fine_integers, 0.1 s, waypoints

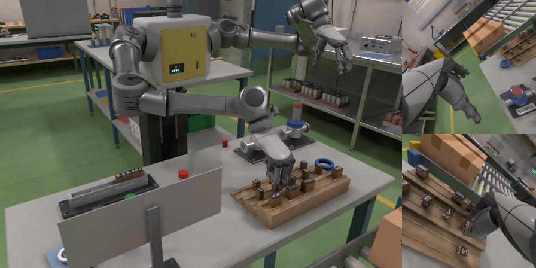R 793 -120 59, 0 0 -100, 100 -5 0, 6, tips 16 33 134, 17 64 136, 6 47 80, -11 44 71. L 598 312 272, 0 0 -100, -100 0 0, 104, tips 9 10 133, 25 -112 135, 7 -113 135, -11 -113 131. Base. Camera 1262 -680 548, -75 50 -44, 56 83 -1
79336,-11980,5879,-22788,-21611,-11,630,1563,3295,13447,1733,6422,13586,643,4669,7992,-1054,4364,7109,59825,31222,27225,22204,-22196,-12,10370,877,991,13309,2491,-11246,13485,653,-11257,13531,-1133,-11322,13129,0,0,0

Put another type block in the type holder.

79433,-12002,5866,-22676,-21684,-39,0,1661,4790,12961,1894,5072,13088,643,4669,7592,-1054,4364,6809,59839,31194,27223,22212,-22205,-10,10370,877,991,13309,2492,-11246,13485,654,-11257,13531,-1133,-11322,13129,-22,77,-6
